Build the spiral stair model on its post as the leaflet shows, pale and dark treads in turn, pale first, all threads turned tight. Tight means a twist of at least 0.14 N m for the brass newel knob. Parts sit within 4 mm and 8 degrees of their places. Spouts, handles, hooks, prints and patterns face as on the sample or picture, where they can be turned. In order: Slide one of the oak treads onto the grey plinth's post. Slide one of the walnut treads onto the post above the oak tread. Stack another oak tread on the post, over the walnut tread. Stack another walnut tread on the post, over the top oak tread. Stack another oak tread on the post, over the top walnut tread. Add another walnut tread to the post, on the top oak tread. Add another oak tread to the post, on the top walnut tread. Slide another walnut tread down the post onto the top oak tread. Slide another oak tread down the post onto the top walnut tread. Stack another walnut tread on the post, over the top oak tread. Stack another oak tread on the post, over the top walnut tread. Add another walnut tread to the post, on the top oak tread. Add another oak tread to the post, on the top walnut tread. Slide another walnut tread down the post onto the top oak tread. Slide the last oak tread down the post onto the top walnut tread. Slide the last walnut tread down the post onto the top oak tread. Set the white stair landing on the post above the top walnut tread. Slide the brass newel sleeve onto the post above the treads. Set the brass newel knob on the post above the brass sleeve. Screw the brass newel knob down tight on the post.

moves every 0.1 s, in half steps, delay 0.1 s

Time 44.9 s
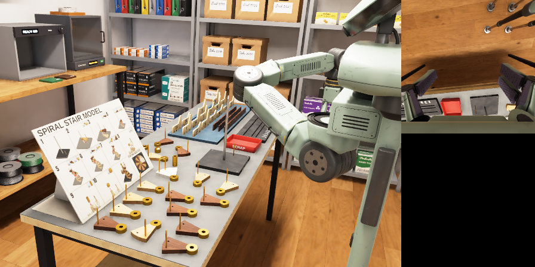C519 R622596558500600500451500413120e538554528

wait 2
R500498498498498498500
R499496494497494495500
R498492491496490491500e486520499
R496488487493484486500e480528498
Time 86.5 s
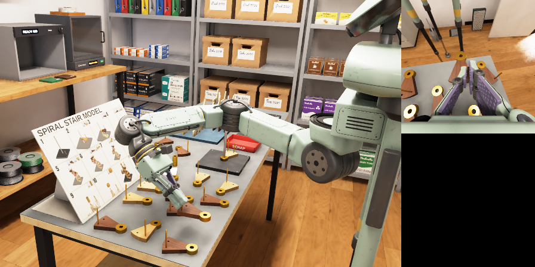C519 R488625457566565462451499413003e527580524

R496534499502484500500e478482477
R498518500500490500500e485490485
R500508500e495496495
hold
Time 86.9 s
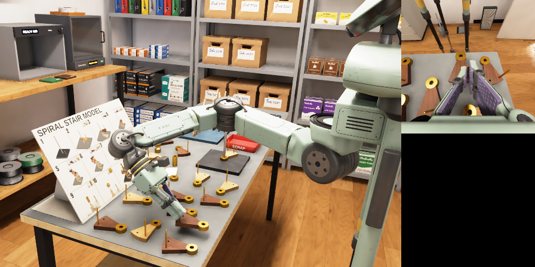C519 R488631457569565468458499409003e523578521

hold
hold
R500508500500500498500
R500518500501502496500
R500524502499502496500
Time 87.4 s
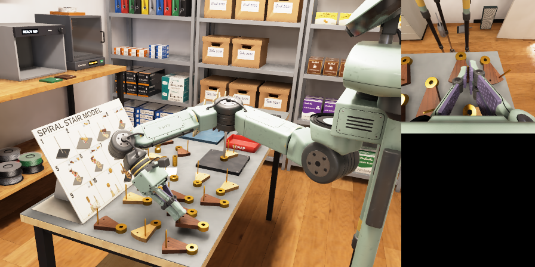C519 R488632457569565468458499409003e523579521

R500522502
R500518500500500498500
R500512500500500498510
R500506500500500500506
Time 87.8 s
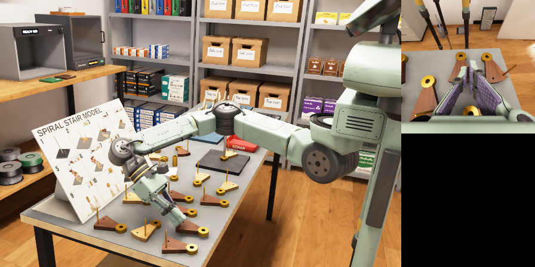C519 R488636457570563467457500410004e523582520

hold
hold
hold
hold
R491494502
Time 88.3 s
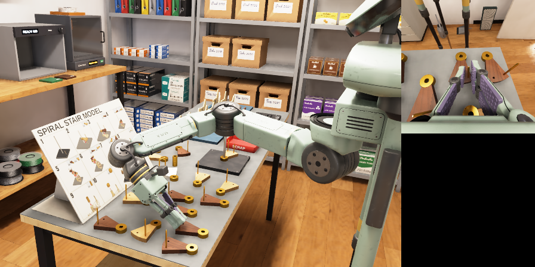C519 R488637457570563467457500410012e523582521

R482484507
R471474515e489478485
R466468518500502500506e484458478
R475468513503504507500e496452489
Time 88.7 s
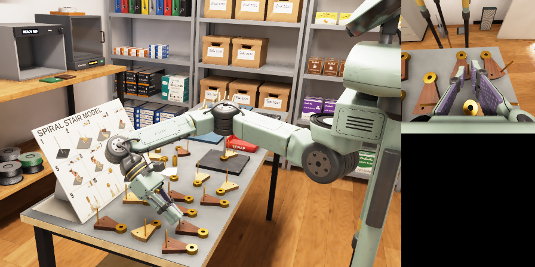C519 R484634459570563467457500410012e521580519

R491474506507508514500
R499480504510512520500
R504482503514516523500
R506482501514516523500
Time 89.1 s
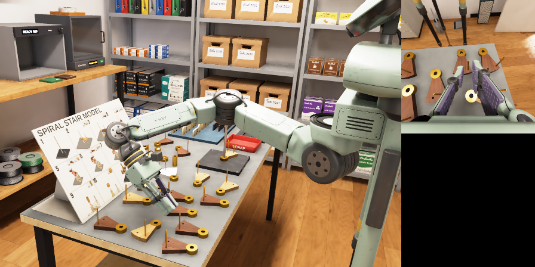C519 R481627461560573466451500413018e526568521

R506482501514516523500
R506484501513514519500
R506488501511510515500
R504494501506506509500
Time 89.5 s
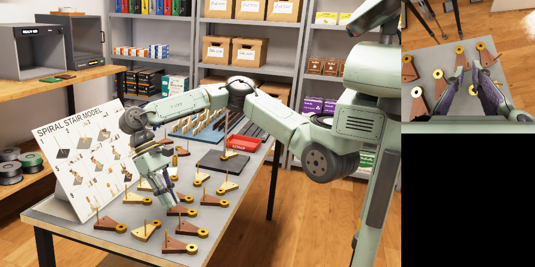C519 R483624461544584469442500419018e534560525

R502498502503504507500
hold
hold
R500500498500500500500
